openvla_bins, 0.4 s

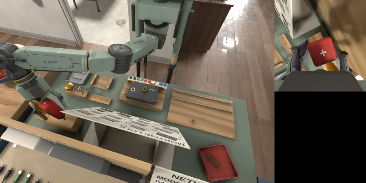R -343 76 583, 27 76 59, -69 58 -43, 74. Base. Camera 687, -2 -54 -84

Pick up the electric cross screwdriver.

127 125 126 144 100 97 156 128 128 128
